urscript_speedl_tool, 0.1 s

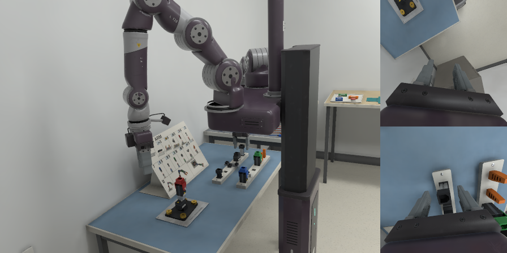R 258 689 1786, 0 100 0, 87 0 -50, 66. L -171 389 901, 0 100 1, 37 0 -93, 48. Base. Camera 762, -2 29 96, 100 8 0

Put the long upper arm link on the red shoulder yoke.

speedl(in_tool([-0.002, 0.003, 0.005, 0.00, 0.00, 0.00]), a=5) # right
rq_move(184) # right
speedl(in_tool([0.000, 0.000, 0.000, 0.00, 0.00, 0.00]), a=5) # left
rq_move(124) # left
set_base([0.000, 0.000, 0.00])
